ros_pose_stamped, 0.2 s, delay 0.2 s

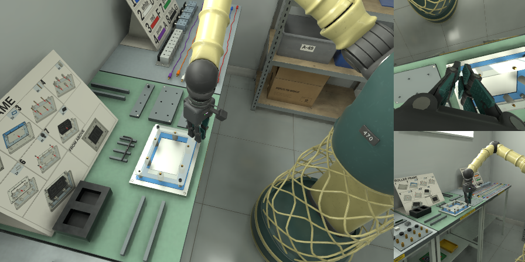R 628 -231 927, -1 1 -100, 89 45 0, 8. Base. Camera 843 234 1568, -26 -57 -77, -94 34 6
pose: {position: {x: 0.6283, y: -0.2312, z: 0.9273}, orientation: {x: -0.524, y: -0.852, z: 0.000, w: 0.005}}
gripper: {position: 0.0079}
base: {forward: 0.0000, left: 0.0000, turn_left: 0.000}

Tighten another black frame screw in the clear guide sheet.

pose: {position: {x: 0.6366, y: -0.2306, z: 0.9269}, orientation: {x: -0.792, y: -0.611, z: 0.004, w: 0.002}}
gripper: {position: 0.0000}
base: {forward: 0.0003, left: 0.0001, turn_left: 0.000}
